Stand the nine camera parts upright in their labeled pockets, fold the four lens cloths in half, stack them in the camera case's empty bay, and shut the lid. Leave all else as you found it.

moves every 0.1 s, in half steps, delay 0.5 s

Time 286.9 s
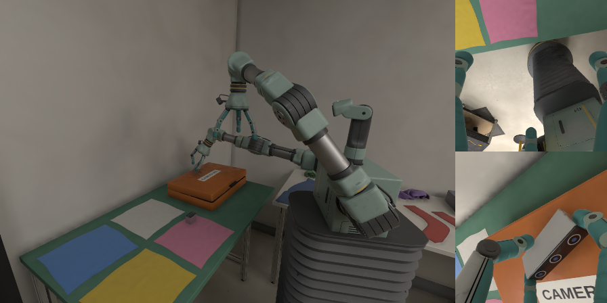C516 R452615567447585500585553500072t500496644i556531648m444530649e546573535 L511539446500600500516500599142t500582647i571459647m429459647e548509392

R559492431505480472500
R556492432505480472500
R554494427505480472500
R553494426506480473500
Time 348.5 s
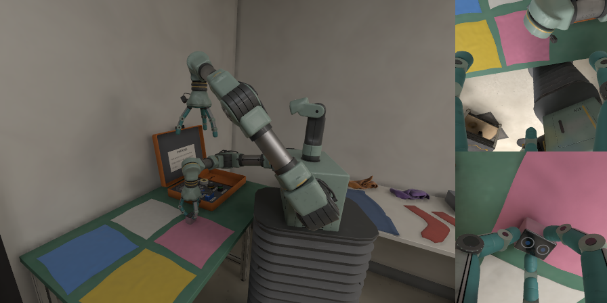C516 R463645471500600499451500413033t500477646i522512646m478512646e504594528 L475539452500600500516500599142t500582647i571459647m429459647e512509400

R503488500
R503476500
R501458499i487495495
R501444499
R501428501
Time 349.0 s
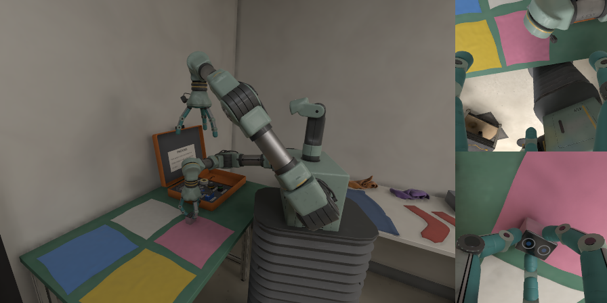C516 R463645471500600499451500413031t500479645i522511645m479512646e504594528 L475539452500600500516500599142t500582647i571459647m429459647e512509400

R500420511
R494422538
R487434570
R481456597
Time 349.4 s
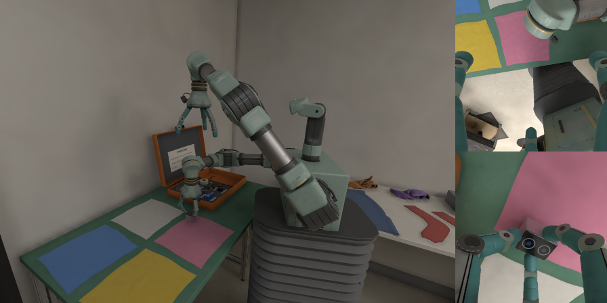C516 R463641471500600499452499413031t500479645i522511645m479512646e504592528 L475539452500600500516500599142t500582647i571459647m429459647e512509400

R478476611i487496495
R477492615501500501500
R477496615
R477496615
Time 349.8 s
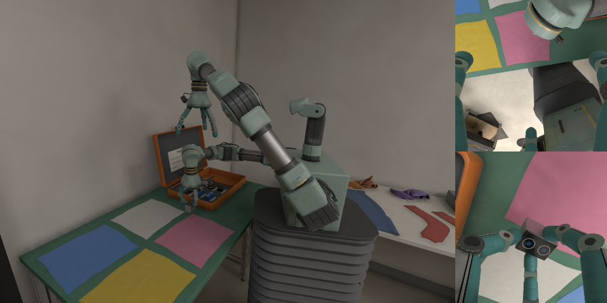C516 R462629475500600500451500413031t500479645i522511645m479512646e503584529 L475539452500600500516500599142t500582647i571459647m429459647e512509400

R476496617
R476496617500502503500
R477498615i487496495m514495494
R480504604
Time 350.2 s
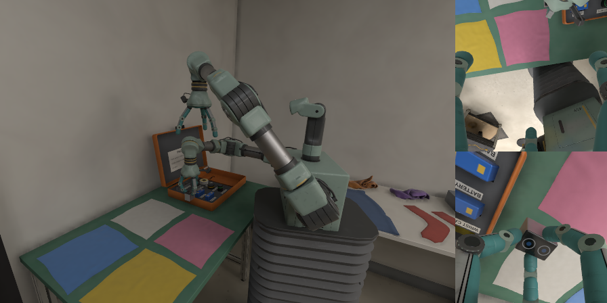C516 R459625491500600499452499413031t500479645i521512645m478511646e509579539 L475539452500600500516500599142t500582647i571459647m429459647e512509400

R483512588
R489526558
R495538531
R500540508
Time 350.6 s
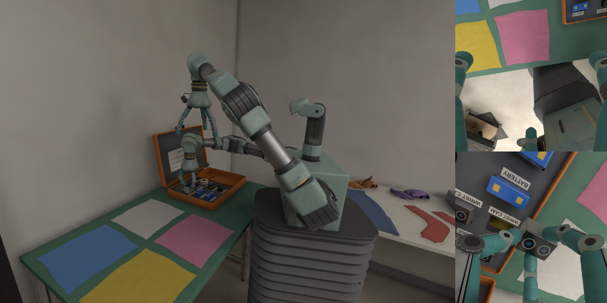C516 R454625513499600499451499413031t500479645i521512645m478511646e515577547 L475539452500600500516500599142t500582647i571459647m429459647e512509400

R501530501
R503516497
hold
hold
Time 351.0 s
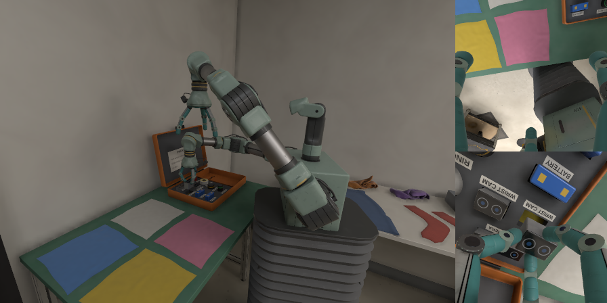C516 R451627527499600499451499413031t500479645i521512645m479512646e518577551 L475539453500600500516500599142t500582647i571459647m429459647e512509399

hold
hold
hold
hold
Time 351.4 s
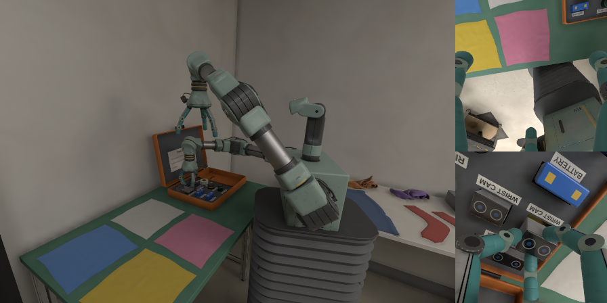C516 R451634529499600500451499413031t500479645i521512645m479512646e518581552 L475539452500600500516500599142t500582647i571459647m429459647e512509399

R501496496
Rt500506498i486496495m515496494
hold
R503496497
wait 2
R503498497497500500500
hold
R501500499496498499500t500505498i485497494m515495494
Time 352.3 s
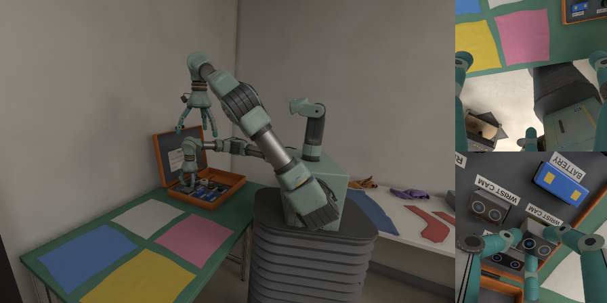C516 R451634528499600500451499413031t500479645i522512646m479512646e518581552 L475539452500600500516500599142t500582647i571459647m429459647e512509399

R500500497
R500502497
Rm514495494
R503502497
R503504497
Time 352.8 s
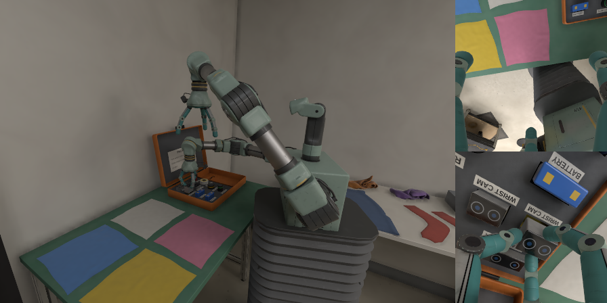C516 R451634528499600498451498413031t500479645i522512646m479512646e519581552 L475539452500600500516500599142t500582647i571459647m429459647e512509399

R503508497m515495494
R503510497i485496494
R503512497
R503514497
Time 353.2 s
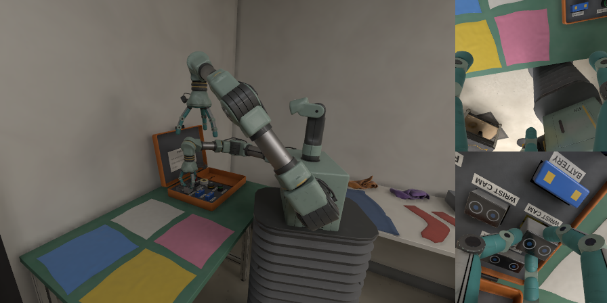C516 R451635528499600497452497413031t500479645i522513646m479512646e518581552 L475539452500600500516500599142t500582647i571459647m429459647e512509399

R501514499
R503512500t500504498
R501510499
R503508497e496516493
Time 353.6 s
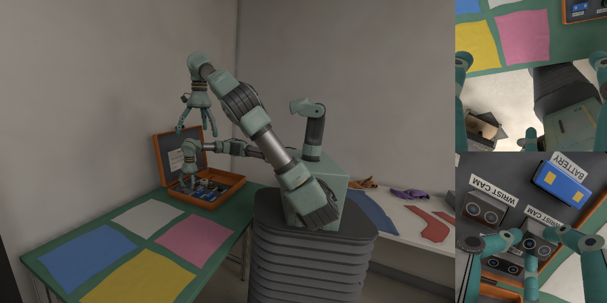C516 R451637528499600497452497413031t500479645i521513646m479512646e518582552 L475539452500600500516500599142t500582647i571459647m429459647e512509399

hold
R503502497m515496494
hold
hold
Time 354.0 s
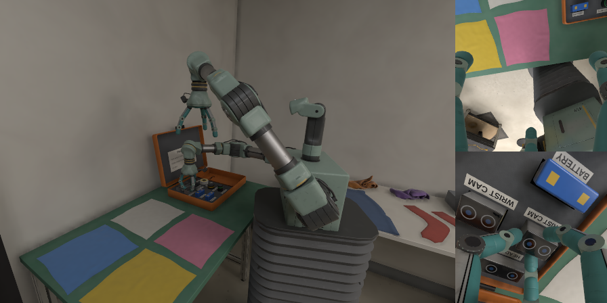C516 R451639528499600497452497413031t500479645i521513646m479512646e518584552 L475539452500600500516500599142t500582647i571459647m429459647e512509399

hold
Rt500503499i488497496m512497496
Rt500501500i496499499m504499499
Rt500499500i501500500m499500500
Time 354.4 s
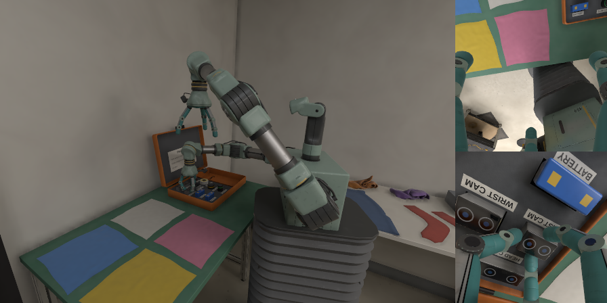C516 R451641528499600497452497413031t500479645i521513646m479512646e518586551 L475539452500600500516500599142t500582647i571459647m429459647e512509399

Rt500498500i502501500m498501500
Rt500497500i502502500m498502500
Rt500496500i503502500m497502500
hold
Rt500496500i501501500
Rt500496501i501500500
Rt500496501m499501500
hold
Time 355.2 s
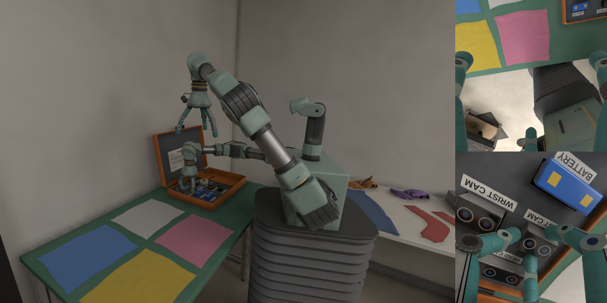C516 R451641528499600497452497413036t500477645i524514646m476513646e518586551 L475539452500600500516500599142t500582647i571459647m429459647e512509399

hold
R503488497 L504502496500498500500
R503476497 L504506496
R503458497 L504510493500494500500
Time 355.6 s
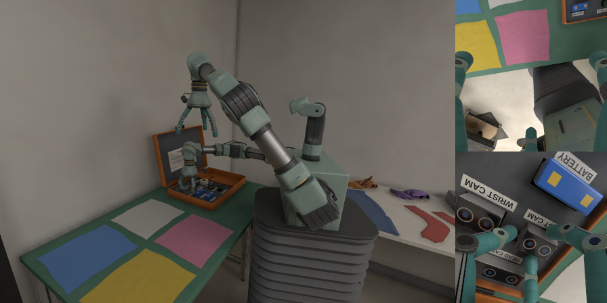C516 R451641528499600497452497413044t500471646i526515646m474515646e518586551 L475539452500600500516500599142t500582647i571459647m429459647e512509399

R503444497 L505516491500492500500
R508434491500492500500 L507526487501486501500
R515430481500484500500 L508538486501482501500
R524442468500472500500 L508548483500478500500
R531460461500464500500 L509556481500474500500
R535480456500458500500 L511562480500470500500
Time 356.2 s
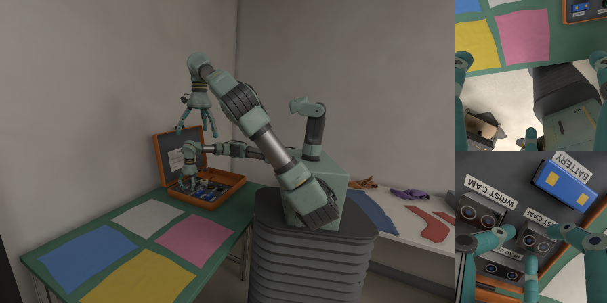C516 R451638528499600497452497413045t500470646i526515646m473516646e518585552 L475540452500600500514500599142t500582647i571459647m429459647e512509398

R537492455500456500500 L511566480500468500500
R537494452500456500500 L511568480500468500500
R537496452500456500500 L511570477501466499500
R537496452501456501500 L511568477503466500500
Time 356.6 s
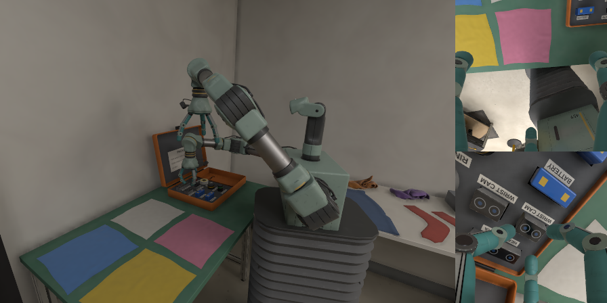C516 R452628526499600497458497409045t500470646i526515646m473516646e519578552 L476546451500600500505500600142t500582647i571459647m429459647e508511392

R538496453501456501500 L511570477500466500500
R538496453501456501500 L511570477500466500500
R538496453500456500500 L512570478500466500500
R538498453501456499500 L512568478500466500500
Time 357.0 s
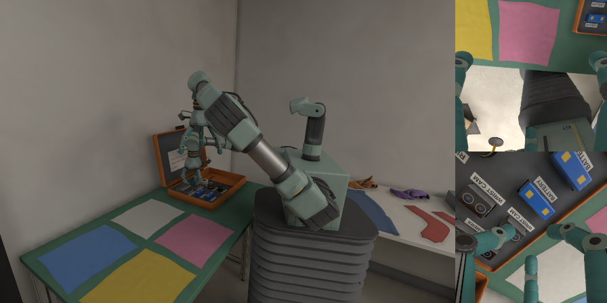C516 R458626518500600497482497402045t500470646i526515646m473516646e520576553 L477557448500600499487501599142t500582647i571459647m429459647e502517384

R537498452501456499500 L512568478500466500500
R537498452500454500500 L511570477500466500500
R537496452500454500500 L511570477500466500500
R538496453500456500500 L509570478500468500500
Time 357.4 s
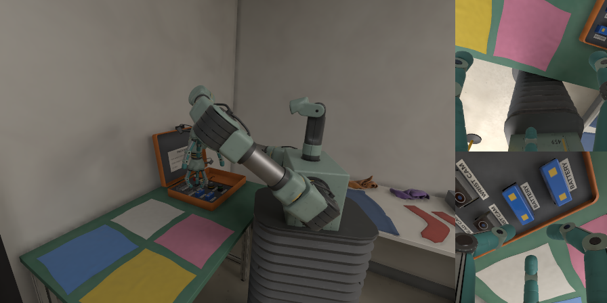C516 R464625511499600498508498400045t500470646i526515646m473516646e520576554 L479570444500600500468500595142t500582647i571459647m429459647e496523377

R538496453501456501500 L511570480500468500500
R538496453501456501500 L511570480500468500500
R537496455500456500500 L511568480501466501500
R537498455500456500500 L511568480501466501500
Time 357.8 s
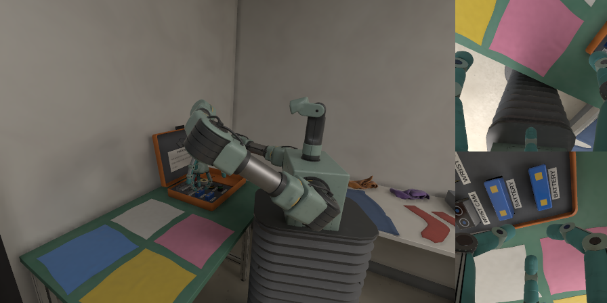C516 R469625504500600499530499405045t500470646i526515646m473516646e520575553 L480580441500600500452500588142t500582647i571459647m429459647e492531372

R537498455500456500500 L511568477500466500500
R537498452500456500500 L511568480500468500500
R538500453500456500500 L511564480500470500500
R538504453500456500500 L509562481500470500500
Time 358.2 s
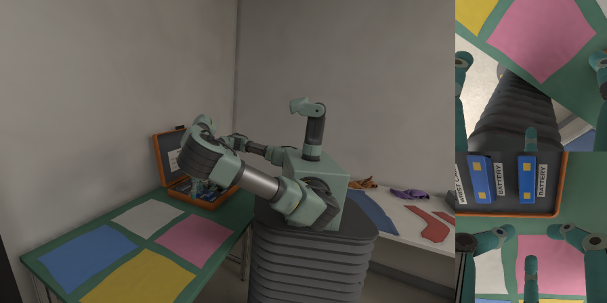C516 R476625495500600499557499418045t500470646i526515646m473516646e518574551 L481594438500600500434500575142t500582647i571459647m429459647e488539368

R539510455501456501500 L509562481500470500500
R541518453501456501500 L511566480500468500500
R541528453500456500500 L511568480500466500500e488564481
R534530461500462500500 L511570480500466500500e489564482
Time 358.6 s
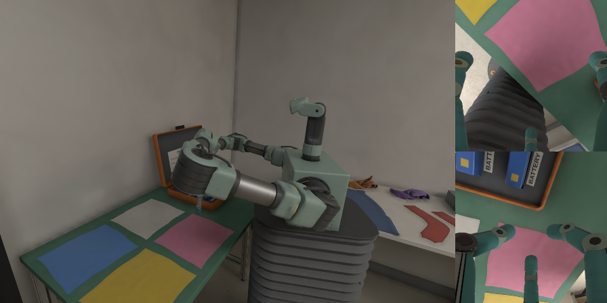C516 R482625488500600499576500435045t500470646i526515646m473516646e516573549 L483606434500600500421500561142t500582647i571459647m429459647e485547364

R527528468500470500500 L511568480500468500500
R522522477500478500500 L508560483500472500500
R519518482500484500500 L508550486500476500500
R515514487500488500500 L507536490500482500500
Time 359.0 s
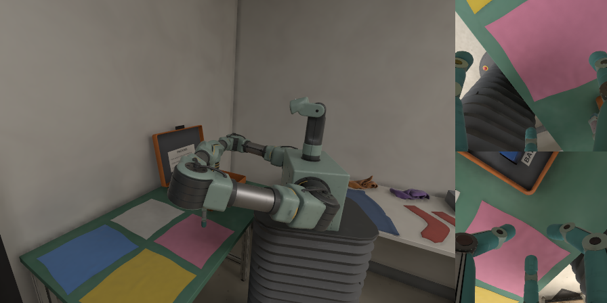C516 R488627480500600500590500457045t500470646i526515646m473516646e513573545 L484617431500600500411500546142t500582647i571459647m429459647e483555361

R511508491500492500500 L507526493500486500500
hold
hold
hold
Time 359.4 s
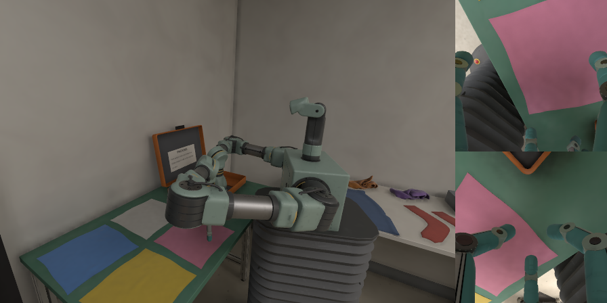C516 R493632474500600500597501476045t500470646i526515646m473516646e510576542 L485629428500600500404500528142t500582647i571459647m429459647e482565358

hold
R501498499
hold
L504496498
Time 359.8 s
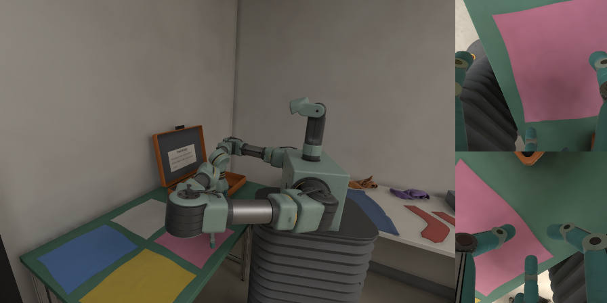C516 R494634472500600500598500481045t500470646i526515646m473516646e509577540 L486634426500600500402500519142t500582647i571459647m429459647e482569357

R503498500
hold
L503496500
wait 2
B501503496
B502513485
B505528470
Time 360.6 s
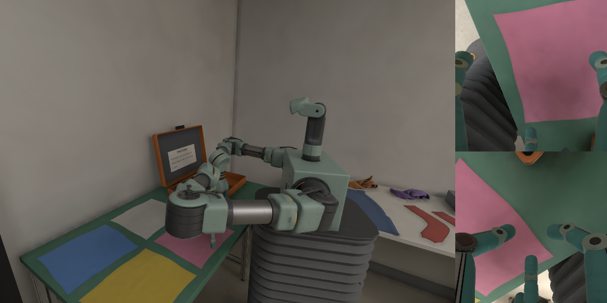C516 R494634472500600500598500481045t500470646i526515646m473516646e509577540 L486634426500600500402500519142t500582647i571459647m429459647e482569357

B508542455
B511552444
B512558437
B513560435
B512557438
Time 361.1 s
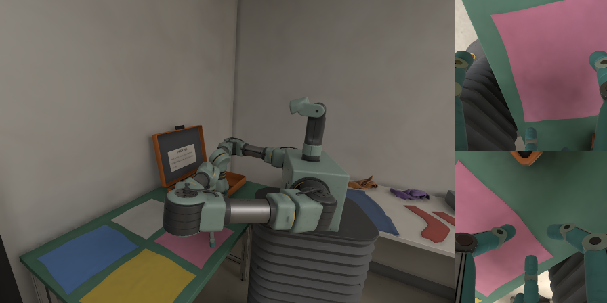C516 R495634473500600500598500479045t500470646i526515646m473516646e510577540 L485634427500600499402500521142t500582647i571459647m429459647e480569357

B510550445
B508539457
B505525472
B502511488
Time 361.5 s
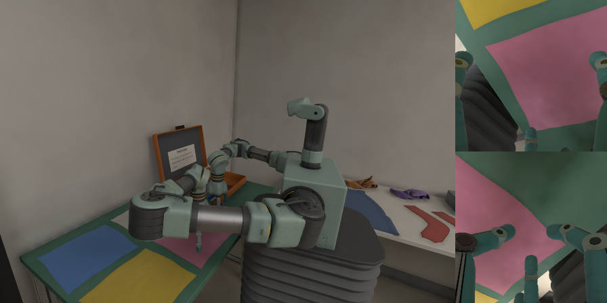C516 R493634466500600501594500465045t500470646i526515646m473516646e519577531 L478634422500600500406500535142t500582647i571459647m429459647e462569354

hold
hold
hold
hold
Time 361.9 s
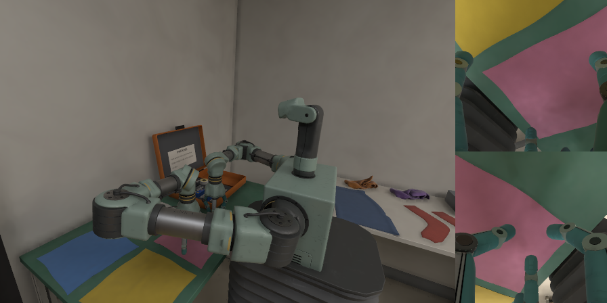C516 R491634460500600501587500451045t500470646i526515646m473516646e528577521 L469634420501600500413500549142t500582647i571459647m429459647e442569356

hold
hold
hold
hold
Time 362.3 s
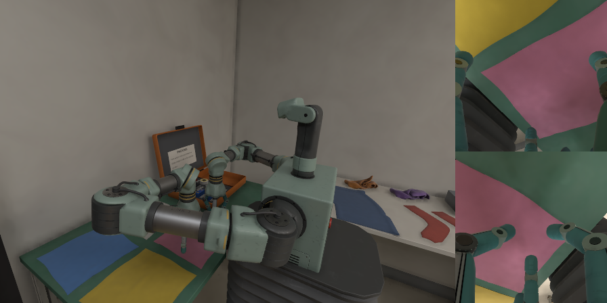C516 R492634461500600500586500449045t500470646i526515646m473516646e529577520 L469634421500600500414500551142t500582647i571459647m429459647e440569357

Rt500492500i497498501m503498501
Rt500490502
Rt500490501
Rt500490501i497499501m503498501
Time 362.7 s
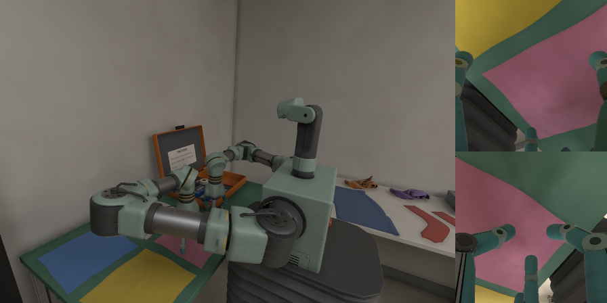C516 R491634460500600500586500449045t500470646i526515646m473516646e528577519 L468634420500600500414500551142t500582647i571459647m429459647e440569356

Rt500490501i497499501m503498501
Rt500490500i497498501m503498501
Rt500489500i497498501m503498501
Rt500489500i497498501m503498501
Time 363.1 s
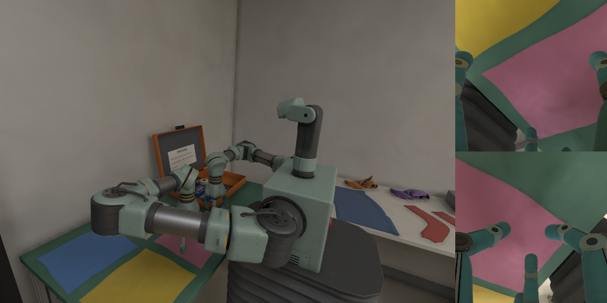C516 R491634460500600500586500449047t500462648i524513647m475514647e528577519 L468634420500600500414500551142t500582647i571459647m429459647e440569356

Rt500489499i497498501m503498501
Rt500490499i496498500m504498500
Rt500491499i495498499m505497499
Ri495497499m506497499
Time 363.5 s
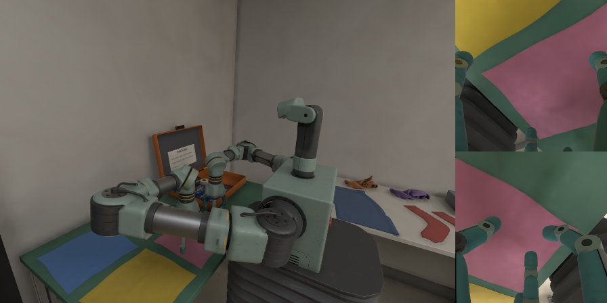C516 R491634460500600500586500449050t500451648i521512648m478513648e528577519 L468634420500600500414500551142t500582647i571459647m429459647e440569357

Rt500495500i495497499m506497499
Rt500496499i495497498m506497498
Rt500496499i495497498m505497498
Rt500496500
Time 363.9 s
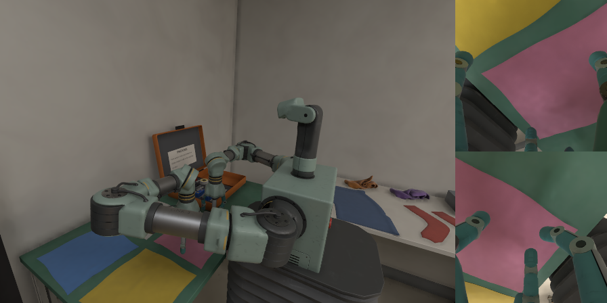C516 R491634460500600500586500449054t500436647i517510649m482510649e529577519 L468634420500600500414500551142t500582647i571459647m429459647e440569357

R501498501t500498500
Rt500498500
Rt500497500
hold
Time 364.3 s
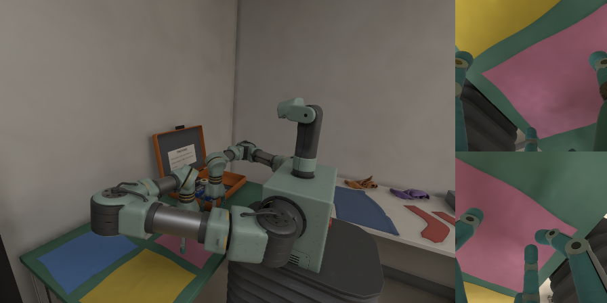C516 R491634460500600500586500449048t500429647i511507647m489506648e529577519 L468634420500600500414500551142t500582647i571459647m429459647e440569357

Rt500497500
hold
hold
Lt500499499i497501500m503501500
Li485509505m515509505
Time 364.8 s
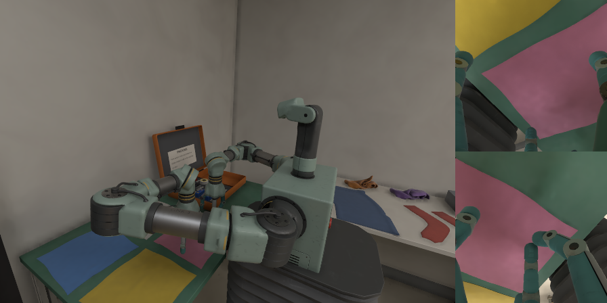C516 R491634461500600500586500449048t500425647i509505646m491505647e529577519 L468634420500600500414500551142t500582647i571459647m429459647e440569357

Lt500498499i485509505m515509505
Lt500496500i485509504m515509504
Lt500495501i485509503m515509503
Lt500494501i485509502m515509502
Li485509501m515509501
Li485509500m515509500
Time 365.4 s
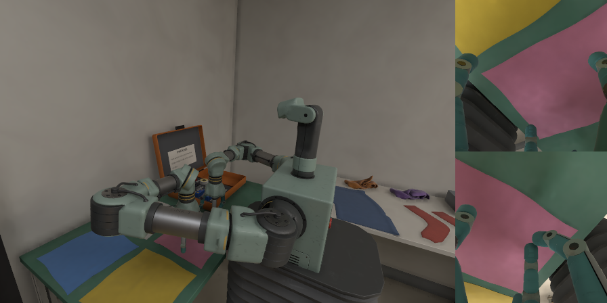C516 R491634461500600500586500449050t500422647i509505646m491505647e529577520 L468634420500600500414500551135t500581646i563464649m437464649e440569357

Lt500499500i485509499m515509499
Li485509498m515509498
Lt500501500i485508497m515508497
Lt500503500i486508496m514508496
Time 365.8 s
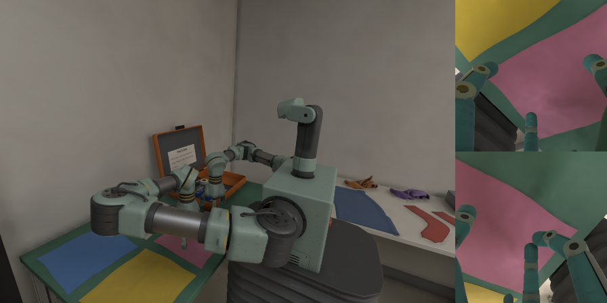C516 R491634461500600500586500449050t500422647i509505646m491505647e529577520 L468634420500600500414500551102t500574647i545474653m455474653e440569357

Li487507497m513507497
Li489506497m511506497
Li492504498m508504498
hold
